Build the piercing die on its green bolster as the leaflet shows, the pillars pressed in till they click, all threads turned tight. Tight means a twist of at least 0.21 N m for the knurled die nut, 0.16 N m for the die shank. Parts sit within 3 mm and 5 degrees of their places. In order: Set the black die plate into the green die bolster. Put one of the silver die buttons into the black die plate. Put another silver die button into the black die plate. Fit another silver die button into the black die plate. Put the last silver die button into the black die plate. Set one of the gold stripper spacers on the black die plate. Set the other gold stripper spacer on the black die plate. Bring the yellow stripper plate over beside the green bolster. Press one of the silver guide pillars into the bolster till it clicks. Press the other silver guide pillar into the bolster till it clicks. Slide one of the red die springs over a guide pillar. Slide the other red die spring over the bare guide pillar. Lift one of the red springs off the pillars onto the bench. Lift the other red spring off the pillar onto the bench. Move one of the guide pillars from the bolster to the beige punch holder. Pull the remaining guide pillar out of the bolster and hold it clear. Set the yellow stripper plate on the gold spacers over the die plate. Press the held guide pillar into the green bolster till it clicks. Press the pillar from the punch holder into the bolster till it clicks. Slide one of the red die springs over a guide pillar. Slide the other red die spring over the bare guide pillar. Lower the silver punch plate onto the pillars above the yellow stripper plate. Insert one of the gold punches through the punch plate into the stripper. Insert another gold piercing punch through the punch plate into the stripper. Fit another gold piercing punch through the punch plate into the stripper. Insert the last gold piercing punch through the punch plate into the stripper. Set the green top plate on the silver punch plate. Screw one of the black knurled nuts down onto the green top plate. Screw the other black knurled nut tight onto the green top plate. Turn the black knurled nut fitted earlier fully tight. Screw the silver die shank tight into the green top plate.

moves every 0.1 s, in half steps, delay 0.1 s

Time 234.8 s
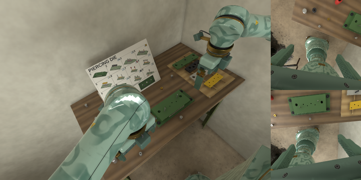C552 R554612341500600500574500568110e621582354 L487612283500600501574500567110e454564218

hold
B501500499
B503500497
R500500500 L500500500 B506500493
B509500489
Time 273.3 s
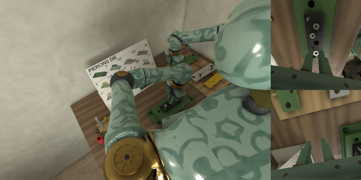C552 R538670416499600500557500418026e597592380 L527676359480598492536500407015e473604336

hold
hold
L498512500514500499500
L498522500528502495500
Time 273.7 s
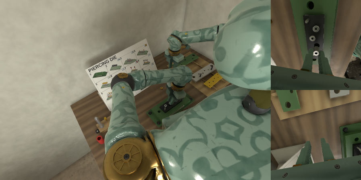C552 R537669416499600500557501418026e597592380 L527679359481598494534501406015e473605336

L500518498521502495500
L500510498508500498500
L501506498
L501502494
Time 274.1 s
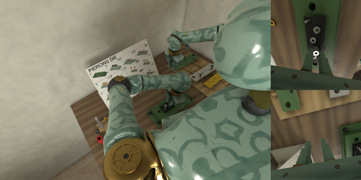C552 R537669416499600500557501418026e597592380 L526682359483598507534513407015e470608335

L500502492
L498502492498500500500
L500502498484500504500
L499502504472500505500
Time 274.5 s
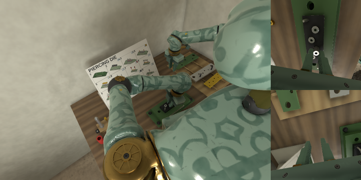C552 R537670416499600500557500418026e597592380 L527683358483598507534513407015e470608335

L501504504478500503500
L500506502
L500504500
hold
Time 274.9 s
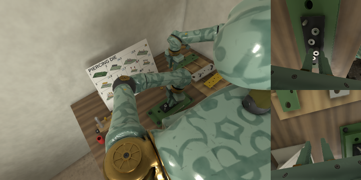C552 R537670416499600500557500418026e597592380 L527684359480598493534500406015e474608335

L500500500
hold
R497500497
R489500488500492500500 L500504500
R476504477500482500500 L500508500
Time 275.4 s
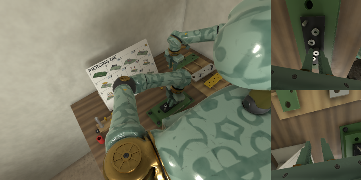C552 R537670415499600500558501418026e597592380 L527684359480598493534500406015e474609335

R465518465500474500500
R458534455500470500500 L500500500500500500511
R456542453500466500500
R457546457500466500504 L500494498500498500500
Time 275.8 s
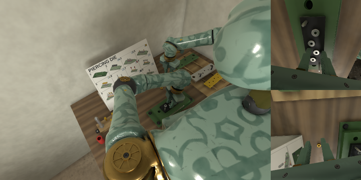C552 R529675407499600500573500431026e592594379 L527685359480598493534500406026e475609335

R460550460500466500500 L497476495502494500500
R464552461500468500500 L489456488501488498500
R475546471502474500500 L470450468503478495500
R483538481502480500500 L451456450502472493500e418472485
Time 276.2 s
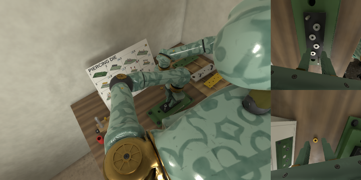C552 R521686399500600500587500451030e584600377 L525679358482598493540501408026e472606335

R492520492500488500500 L438474439502470493500
R497506497 L433492434502470493504
L432504432504470493500
L432510432504470493500
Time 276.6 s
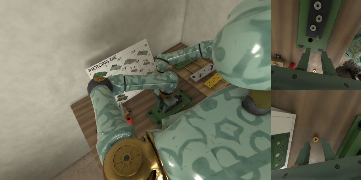C552 R519690398500600500591500458030e581603376 L512675345489599493559501419030e453601330

L432518432503470495500
L432522432503470495500
L435526434505470495500
L435528435505470495500
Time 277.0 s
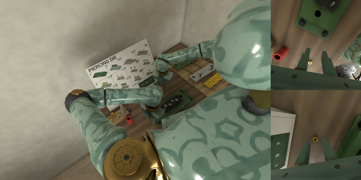C552 R519690398500600500591500458030e581603376 L497679331495600495575501434030e435603318

L437534437505472497500
L441536442505472497500
L454536454505476497500
L467532467504482499500
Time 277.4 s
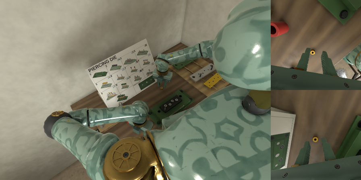C552 R519690398500600500591500458030e581603376 L484686318499600499588500452030e421607299

L484520483502490500500
hold
hold
hold
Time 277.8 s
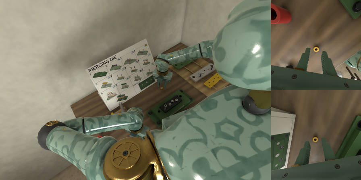C552 R520690398500600500591500458030e581603376 L480690315500600500591500457030e418609291

R500514500
R498530500
R498532500
R500524500
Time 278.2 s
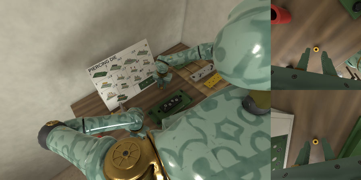C552 R519694398500600500590500457030e580606375 L480690315500600500590500457030e418609291

R502514500
R500504500500500502470
R500498500
hold
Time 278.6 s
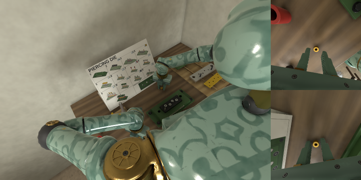C552 R519696398499600500591501457015e579608374 L480690315500600500590500457030e418609291

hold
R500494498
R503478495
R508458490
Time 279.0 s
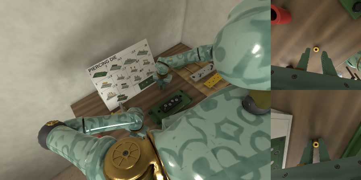C552 R519695398499600500591501458015e579608374 L480690315500600500590500457030e418609291

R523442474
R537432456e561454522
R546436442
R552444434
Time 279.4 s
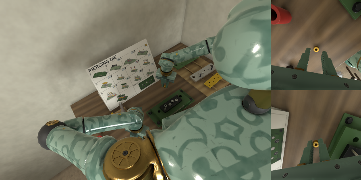C552 R524685393499600501591501458015e588599378 L480690315500600500590500457030e418609291

R557456429 L500500498
R557468429
R547486439
R534502455
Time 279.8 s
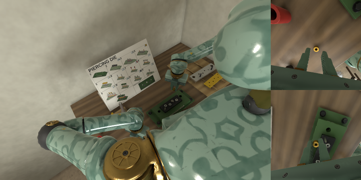C552 R536674377499600501591502458015e602592380 L480690315500600500590500457030e418609291

R519506475
hold
hold
hold
hold
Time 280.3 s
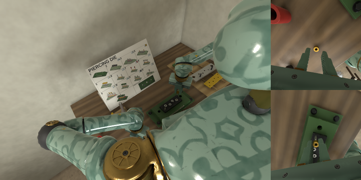C552 R540675372499600500591501458015e606592380 L480690315500600500590500457030e418609291

R500512500
R500522500
R500520500
R500512500
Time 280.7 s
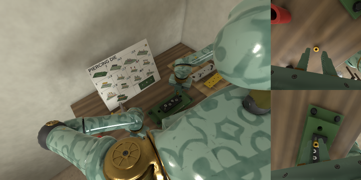C552 R540678373500600500591500458015e606593380 L480690315500600500590500457030e418609291

R500510500
R502510500
R502506500
hold
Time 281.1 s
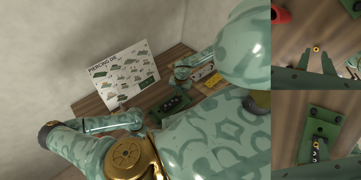C552 R540681373499600500591501458015e605595379 L480690315500600500590500457030e418609291

hold
R500514498 L502516500
R500528498 L502532500
R500524500 L500532498
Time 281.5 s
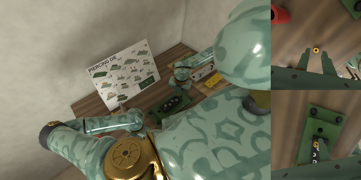C552 R540683373499600500591501457015e605596379 L481692315500600500591500457030e418609291

R500512500 L500524498
hold
R501500498500500500511 L500504500502500500470
L500500500
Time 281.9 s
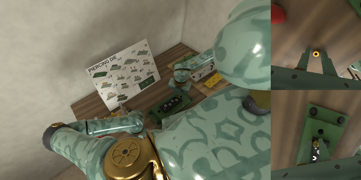C552 R539685373499600500591501457015e604598379 L481696315500600501590500457024e419612291

R500494500 L500498500500500500500
R502470501500504500500
R512446505500508500500 L502496501
R535432516500512500500 L510482508
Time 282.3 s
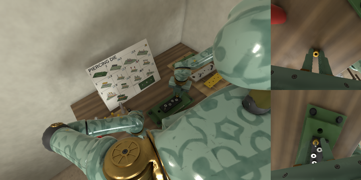C552 R540681373499600500590501456026e605596379 L480696315500600501590500457015e419612290

R560434529500516500500 L523466519
R584454539500518500500 L543456541
R595480545500518498536 L561452557
R598502548500518498500 L570452568
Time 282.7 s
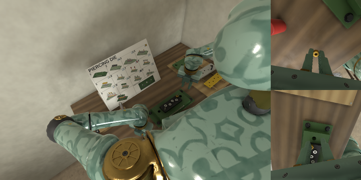C552 R551670378499600501585501447026e619588378 L485690320500600501590500457015e421611297

R598514548500518500500 L572454569
R598522546500518500500 L574458569
R598528546500518498500 L575462570
R595532545500518498500 L575466572
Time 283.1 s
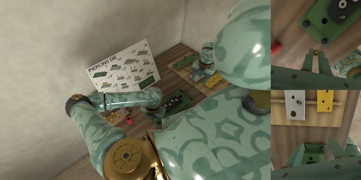C552 R575673390499600500576501435062e637587371 L503680336500600500590500457015e434607315

R593536545502518500500 L572470569
R593540543502518500500 L559484558
R590540542502516500500 L545498541
R574534536500514500500 L522504522
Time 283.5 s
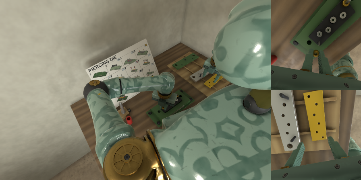C552 R593680398499600500567501426062e647590364 L516675349500600500590500457015e449603328

R554526526500512500500 L506502507
R528512514
hold
hold
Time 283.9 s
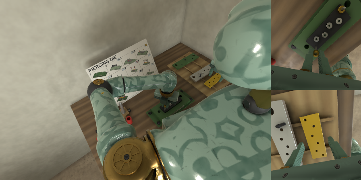C552 R605686404499600500561501421062e650593362 L519675352500600501590500457015e452604329

hold
hold
hold
R498500500
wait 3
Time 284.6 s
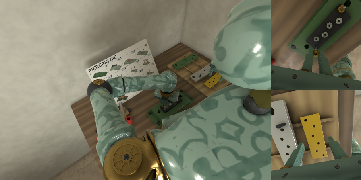C552 R605686405499600500561501421062e650593362 L519675351500600501590500457015e452604329

L500510500
L500520500e503522495
L500520500
L500512500
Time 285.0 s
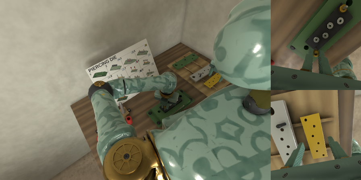C552 R605686404499600500561501421062e650593362 L519678352500600500590500457015e452606329

L501510498
L501510498
L500506500
hold
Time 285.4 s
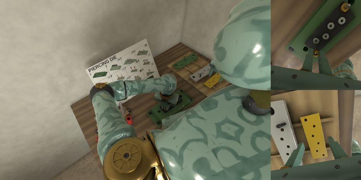C552 R605686404499600500561501421062e650593362 L519681351500600501590500457015e453608328

hold
L500500498
R500502498 L500502498
R498514499 L500514498
R498528500 L500526500
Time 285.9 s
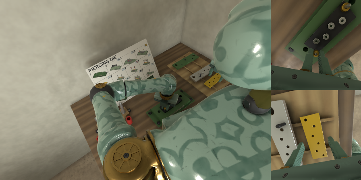C552 R605686404499600500561501421062e650593362 L519681351500600501590500457015e453609328

R498534500 L500524500
R500530500 L500512500
R500518500
R500506500501500498460 L500500498500500500511
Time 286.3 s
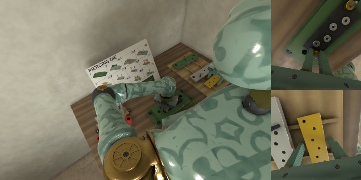C552 R604694405499600500561500421062e647596363 L519685352500600501590500457015e453611327

R500498498501500498460
R500496498500500500460 L498494499
R500496500500500500490 L498472499500502500500
R500492498500500500490 L494450499500504500500
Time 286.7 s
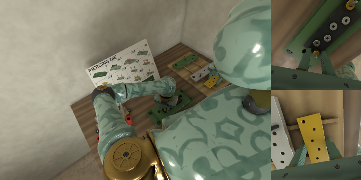C552 R604694404500600500561500421048e647597364 L519685352500600500590500457026e453611327

R492478494500500500490 L478430501500506500500
R480460486 L461418501500510500500
R453452468500502500500 L440424500500510500500
R432450450 L424436502500510500500
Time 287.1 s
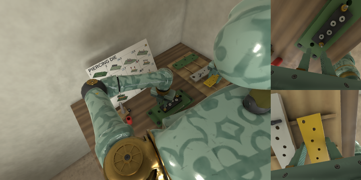C552 R602689403500600501561500421048e648595363 L513669352500600501588500452026e447602327

R420456443 L414452502498510500500
R416464440500502500500e472488521 L408464502499510502506
R415472438e465494525 L406476502500510502500
R415474438e459498526 L404482503500510500500
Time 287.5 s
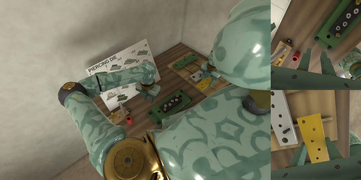C552 R584681390501600501560500420048e645592366 L494660353500600501584501446026e434593319

R415476438499502502500e449500529 L402490503498510500500
R413478439e440500531 L401494506500510500500
R415482438 L400500504500510500500
R413482437500502500500 L404502503500508502500
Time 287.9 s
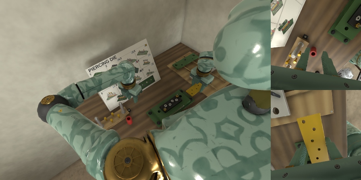C552 R566676378500600500559500419048e634592372 L473658354501600501580500439032e422592306

R413484437 L420506503500506502500
R415488436 L441506502500506502500
R415490438 L469502499
R418494440500502500500
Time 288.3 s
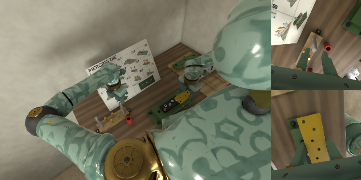C552 R548674364500600501558500419048e616594378 L457659355500600501576501436032e417593296

R430502449 L500500500500500500500
R450508463 L500500500
R475506481
hold
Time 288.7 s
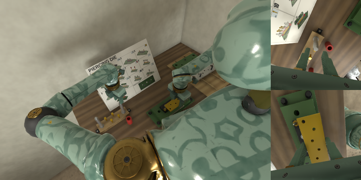C552 R534675355501600501557500418048e599598379 L457659355500600501576501435032e416593296

hold
hold
hold
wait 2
R502498501
